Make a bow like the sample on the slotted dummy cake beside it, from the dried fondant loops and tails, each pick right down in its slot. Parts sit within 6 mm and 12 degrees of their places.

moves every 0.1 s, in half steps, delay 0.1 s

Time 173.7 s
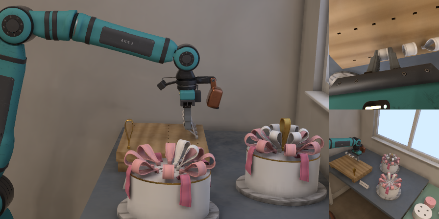C511 R522601693506600500501500600022

R496474500
R496450500
R492422500
R492404498500502498500
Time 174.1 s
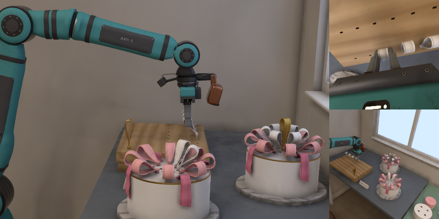C511 R522596693505600500501500600022

R490386484500512500500
R487374462500526500500
R482380424500538502500
R477396391500544502500
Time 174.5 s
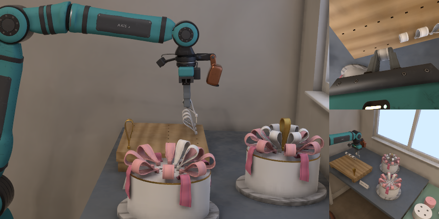C511 R520575686505600500515499599022

R473422362500546502500
R471442347498546502500
R468460337499546502500
R469472333499548503500
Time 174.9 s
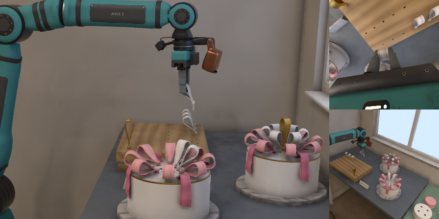C511 R516566665504600499537499593022

R467484332500548504500
R466490332499548503500
R467496332499546503500
R466498331501546502500
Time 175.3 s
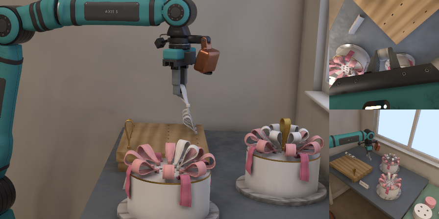C511 R511564638502600499560499580022

R468498331501548502500
R469500332501548502500
R469500331500548503500
R468500333500546503500
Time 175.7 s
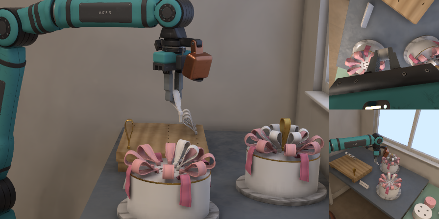C511 R506564611501600500579499561022

R469502340500544503500
R470504355499540502500
R476508384499534502500
R481512414500526500500
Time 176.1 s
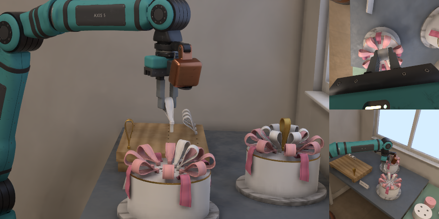C511 R502565587500600500591500541022

R489510451
R495506476
hold
hold
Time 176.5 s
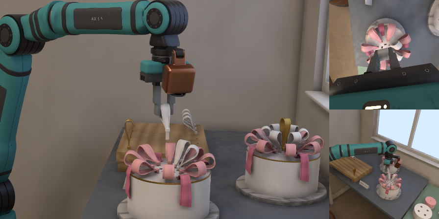C511 R501567581500600501594500535022

hold
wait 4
R497522501
R495546502
R495572502
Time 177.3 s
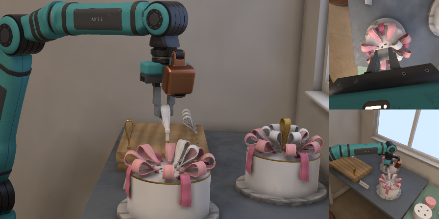C511 R501570581500600501594500535022

R495580502
R497572501
R497556501
R497542501
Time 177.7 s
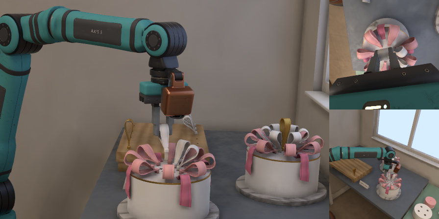C511 R501582581500600501594500535022

R497532501
R497530501
R499528502
R497520501500500500497
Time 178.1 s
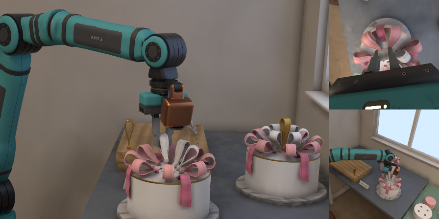C511 R501588581500600501594500535022

hold
R497500501
hold
hold
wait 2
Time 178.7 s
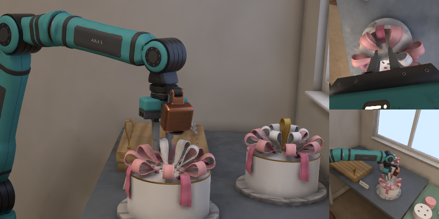C511 R501589581500600500594500535022

R497496501500500500512
hold
hold
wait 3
R497474501
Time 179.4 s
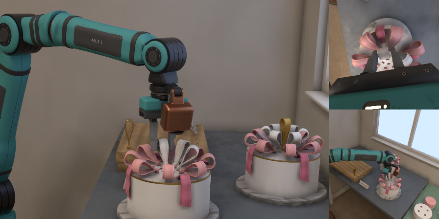C511 R501589581500600501594500535034

R497446501
R498406506498496499500
R499382519498492499500
R508386559498480499500
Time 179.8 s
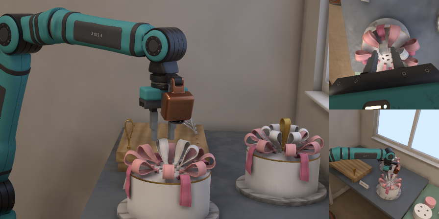C511 R501578581500600500593500537034

R515406603498470499500
R521440641498464499500
R524464660498460499500
R524482665500460500500
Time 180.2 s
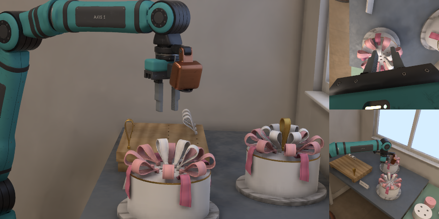C511 R504566600501600499585500553034

R525490668500460500500
R526496669501460498500
R525496669500458497500
R524498670500458497500
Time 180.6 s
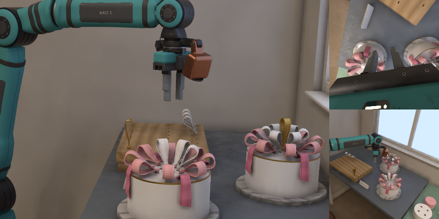C511 R509565627501600498571500570034

R525498671500458497500
R525500671500460497500
R526504671500460497500
R525508671500460497500
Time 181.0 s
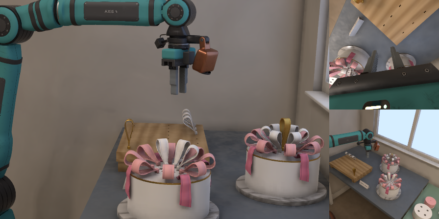C511 R513565654503600498553500585034

R526514670501460497500
R526522668499460498500
R527532667499458498500
R526548662501458497500
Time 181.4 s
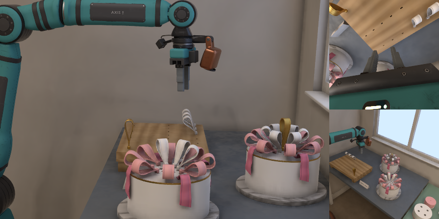C511 R517568681504600498533501594034

R524562655501460497500
R520582631501462498500
R515594605502466498500
R509592567502472498500
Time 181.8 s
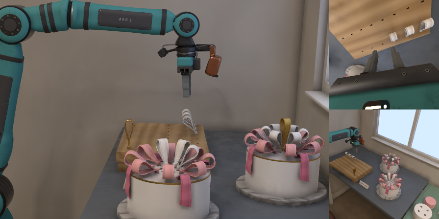C511 R521580703505600499511501599034

R504578538502478498500
R501550516
hold
hold
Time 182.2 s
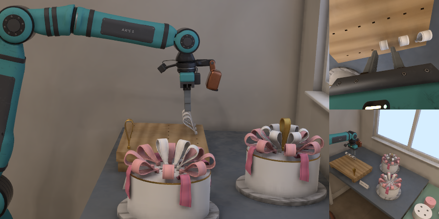C511 R522590708506600500502500600034

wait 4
R498498500
hold
hold
R498526500
R498550500
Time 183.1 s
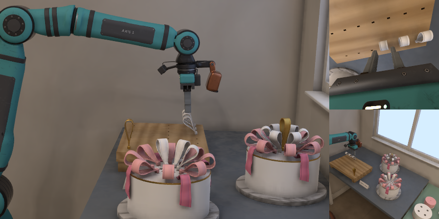C511 R522591708506600500502500600034

R498566500
R498560500
R498538500
R498518500
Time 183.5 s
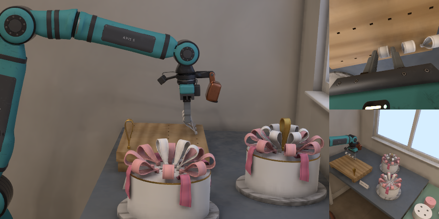C511 R522601708506600500502500600034

hold
hold
hold
R498498502500500500497
hold
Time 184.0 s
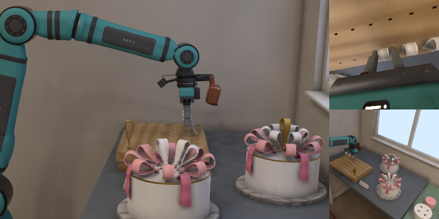C511 R522602708506600500502500600031

R498498500500500500497
hold
R498498500500500500497
hold
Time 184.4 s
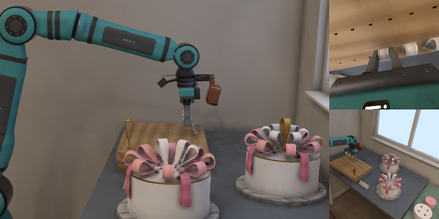C511 R522602708506600500502500600025

R498496502500500500497
hold
R498496500500500500497
hold
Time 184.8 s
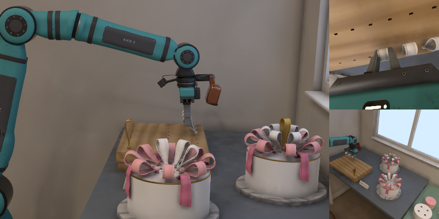C511 R522602708506600500502500600022

R498494500500500500497
R496474500
R494450500500500500497
R494422500
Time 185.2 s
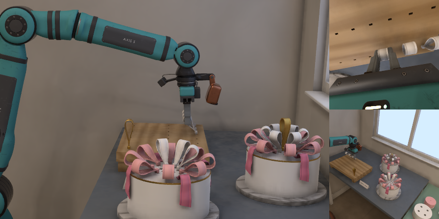C511 R522599708506600500502500600022

R492404498
R492388484
R487376464500502500500
R481382426500504500500
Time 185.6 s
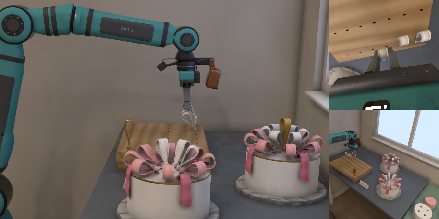C511 R521580705506600500502500600022

R474396392500504502500
R469422363500506502500
R467442349
R466460341498506502500
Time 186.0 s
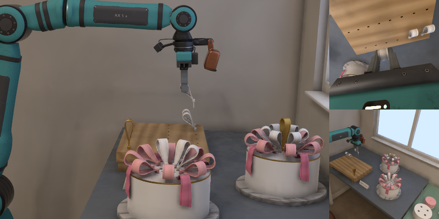C511 R517568687505600501505499600022

R462472338
R463482336498504502500
R462488336498504502500
R463494336498506502500
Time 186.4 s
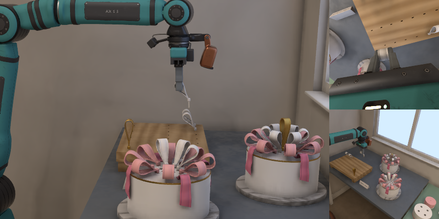C511 R512565660504600500507499600022

R464496334498506502500
R463498334498506502500
R463500335
R462500335498504502500
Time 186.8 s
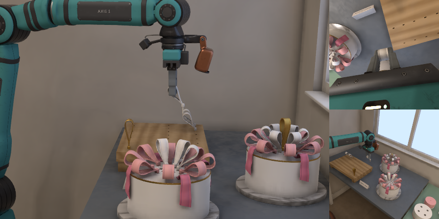C511 R506564634503600500510499599022

R463500335498504502500
R462498333498506502500
R463500333
R464500333498506502500
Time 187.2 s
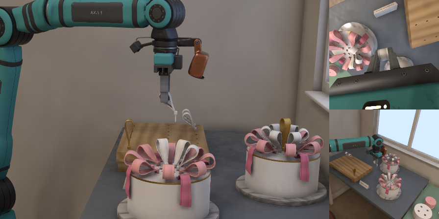C511 R501564607502600500513499599022

R464500335
R467502345498504502500
R467504359498504502500
R473508387
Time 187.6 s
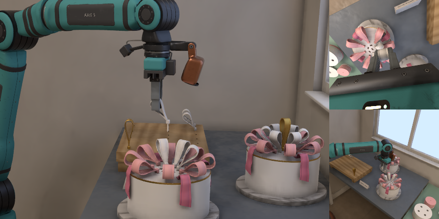C511 R495565579501600500516500599022

R479510416
R488508451
hold
hold
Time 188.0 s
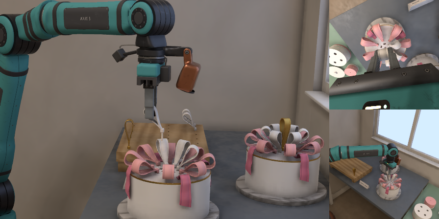C511 R493567571501600500516500599022

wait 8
R496496503
hold
hold
R496522503
R496548503
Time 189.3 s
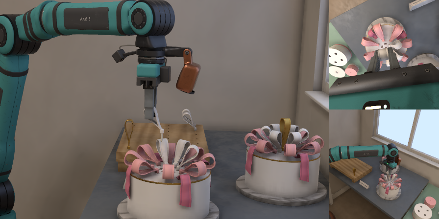C511 R493567571501600500516500599022

R494574503
R496582501
R496572501
R498556500
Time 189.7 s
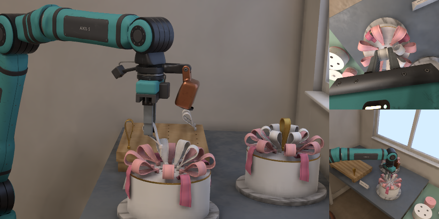C511 R493581571501600500516500599022

R498540500
R496532503
R496528503
R496528503
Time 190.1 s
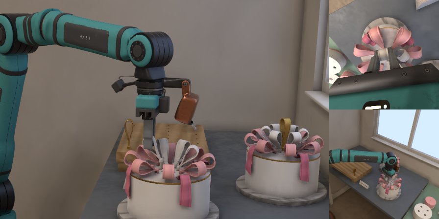C511 R493587571501600500516500599022

R498518502500502500497
hold
R498500500
hold
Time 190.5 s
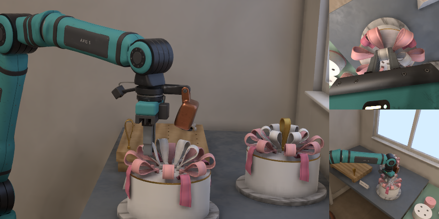C511 R493589571500600500517500599022

hold
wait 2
R498498502500500500512
hold
hold
